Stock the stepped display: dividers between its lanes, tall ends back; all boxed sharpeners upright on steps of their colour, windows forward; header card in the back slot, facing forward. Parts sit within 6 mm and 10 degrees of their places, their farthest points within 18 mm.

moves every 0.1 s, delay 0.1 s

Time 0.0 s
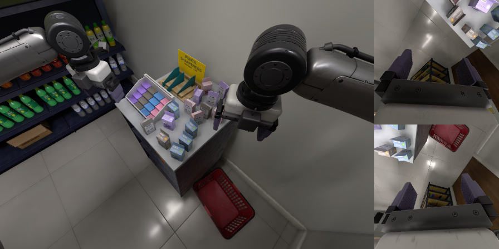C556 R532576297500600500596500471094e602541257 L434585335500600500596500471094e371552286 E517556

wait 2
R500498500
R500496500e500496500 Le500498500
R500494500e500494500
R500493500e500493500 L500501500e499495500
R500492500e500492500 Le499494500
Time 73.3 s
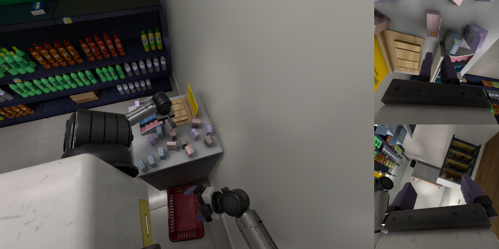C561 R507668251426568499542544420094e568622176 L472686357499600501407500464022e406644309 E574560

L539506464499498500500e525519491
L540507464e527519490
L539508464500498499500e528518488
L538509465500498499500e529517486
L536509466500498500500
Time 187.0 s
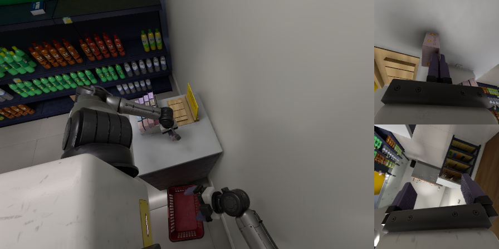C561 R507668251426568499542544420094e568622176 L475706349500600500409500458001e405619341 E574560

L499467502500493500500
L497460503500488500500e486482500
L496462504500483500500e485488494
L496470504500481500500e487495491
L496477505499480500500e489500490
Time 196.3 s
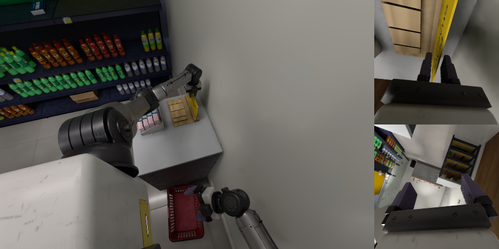C561 R507668251426568499542544420094e568622176 L510690409500600499596501528022e455633350 E574560

L500513500
L500506500501500499495
hold
L500500500500500500497
L500500500
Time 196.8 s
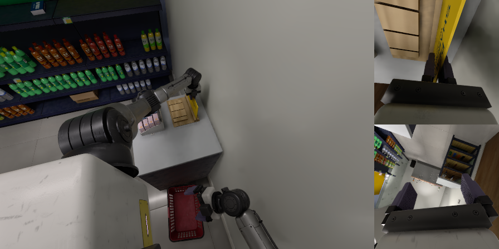C561 R507668251426568499542544420094e568622176 L510695409500600500596499528012e457634349 E574560

L500500500500500500497
hold
hold
L500493500500500500497
L499485500
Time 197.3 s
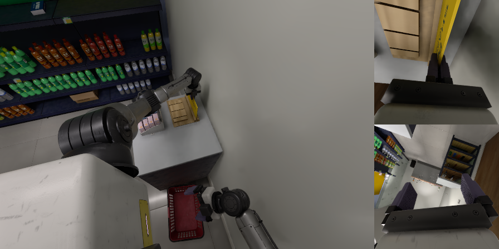C561 R507668251426568499542544420094e568622176 L510695409500600500596500528002e457634349 E574560

L496477500
L491472498500500500504
L475471493
L461473488501500501500
L452475485
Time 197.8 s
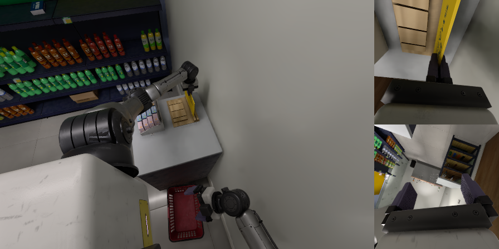C561 R508668251426568499542544420094e568622176 L503682407500600501596500528002e447632350 E574560

L450477485501500500500e446492489
L450479485501500500500
L449481485501499501500
L449483484501499501500
L448484485501500501500
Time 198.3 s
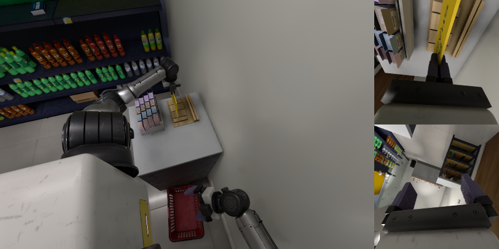C560 R499665253426568499541544420094e559619177 L469667400499600503596500528002e412626344 E574560

L450487485501500501500
L455491487
L467500490501500500500
L479507494
L491509497
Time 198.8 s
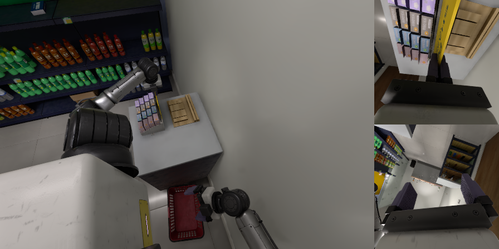C560 R499665253426568499541544420094e559619177 L447663394499600505596499528002e394625331 E574560

L497507499
hold
hold
hold
L500501500
L500504500500500501500
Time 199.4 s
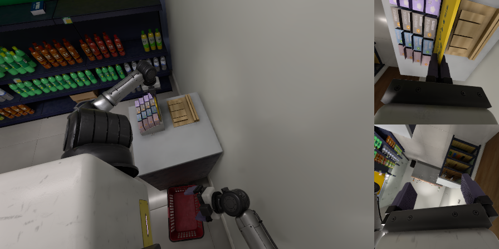C560 R499665253426568499542544420094e559619177 L445665393499600505596499528002e393626329 E574560

L499505499
L499504499
L500503500
L503502501
L505502501
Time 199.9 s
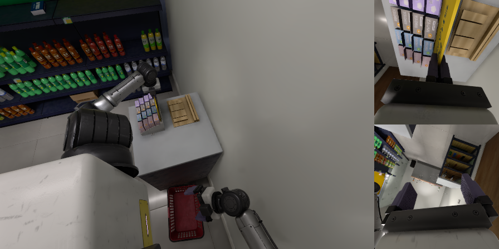C560 R499665253426568499542544420094e559619177 L445667393498600505596501528002e393626328 E574560

L503502499
L500502498
L499504497
L499505497
L500506497
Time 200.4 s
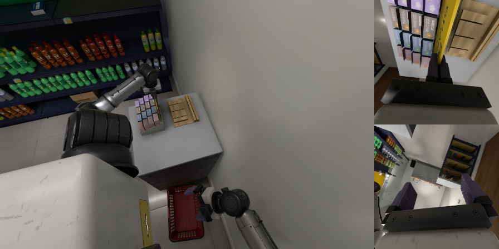C560 R499665253426568499542544420094e559619177 L446669392498600506596500528002e394627328 E574560

L500506500498500499500
L499506501497500499500
L499505502497500499500
L500505502497500499500
L500506502
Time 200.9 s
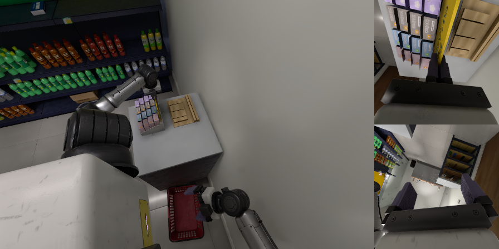C560 R499666253426568499542544420094e559619177 L446671393499600503596500528002e394627328 E574560

L500506501498500500500
L500506501
L499506502499500499500
L499507501
L500507500
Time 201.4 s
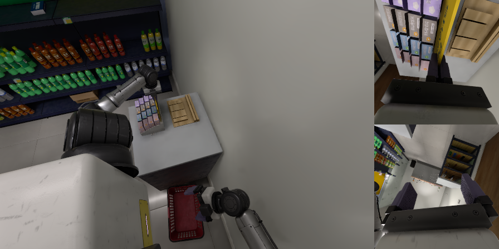C560 R499665253426568499542544420094e559619177 L445674394500600500596500528002e396628329 E574560

L501507500
L500506500
L500500500
hold
hold
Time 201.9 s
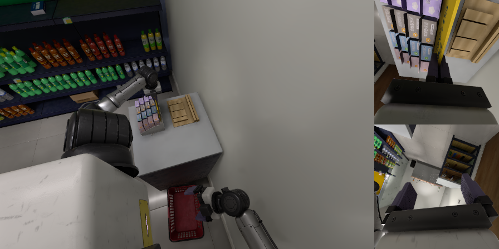C560 R499666253426568499542544420094e559619177 L445675394500600501596500528002e396628329 E574560

L500500500
hold
hold
L500500500499500500520
hold
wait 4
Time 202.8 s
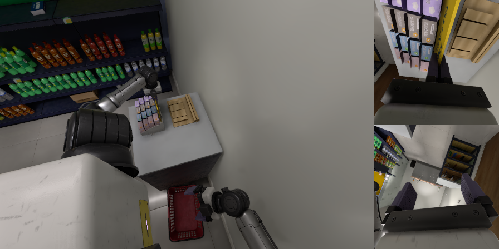C560 R499665253426568499542544420094e559619177 L445675394500600500596500528002e396628329 E574560

hold
hold
hold
hold
L500492500500500500540
L499481500500500500540
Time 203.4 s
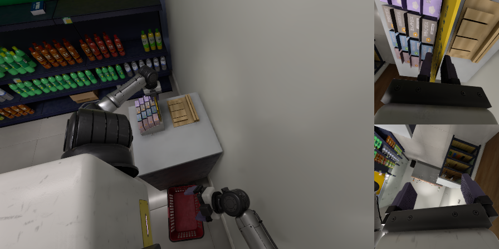C560 R499665253426568499542544420094e559619177 L445675394500600500596500528022e396628329 E574560

L495468498500500500540
L488461493500500500540
L475466485500500500540
L462477478500500500540
L454486473500500500540
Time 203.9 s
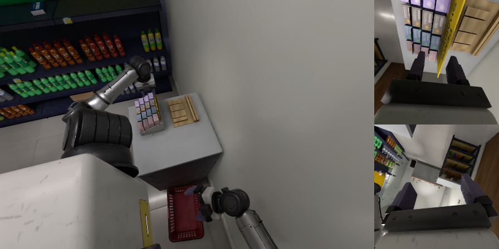C560 R500665253426568499542544420094e559619177 L438658390500600500596500528051e390624327 E574560

L453491473500500500539
L456494475
L460496477
L468497482
L477499487
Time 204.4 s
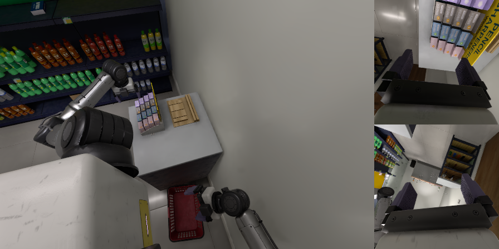C560 R499665253426568499542544420094e559619177 L415654376500600500596500528094e376621307 E574560

L487499493
L493500496
hold
hold
L500500500
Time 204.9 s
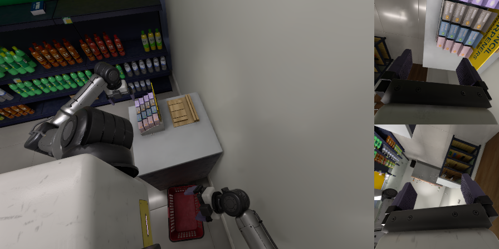C560 R499665253426568499542544420094e559619177 L410654373500600500596500528094e373619301 E574560

hold
hold
hold
hold
hold
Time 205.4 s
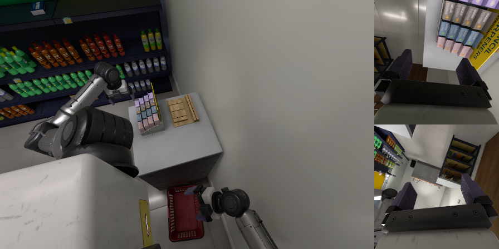C560 R499665253426568499542544420094e559619177 L410654373500600500596500528094e373619301 E574560

hold
hold
hold
hold
hold
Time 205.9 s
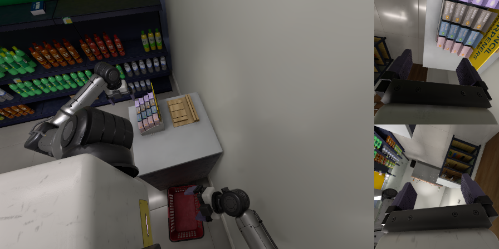C560 R499665253426568499542544420094e559619177 L410654373500600500596500528094e373619301 E574560

done
